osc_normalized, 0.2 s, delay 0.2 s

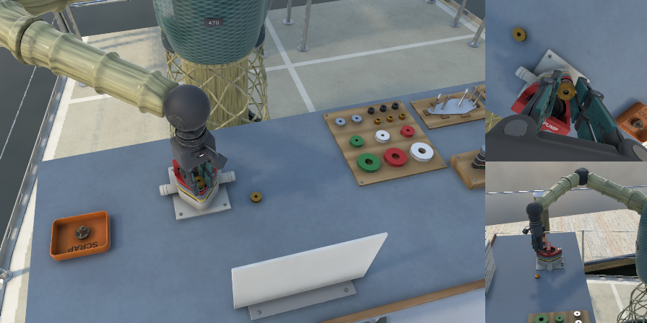R 755 -68 124, 0 0 -100, 49 -87 0, 25. Base. Camera 1305 -17 879, -62 6 -78, 10 100 0

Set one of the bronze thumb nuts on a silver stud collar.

[0.000, 0.000, 0.000, 0.000, 0.000, -0.611, 0.99, 0.000, 0.000, 0.000]
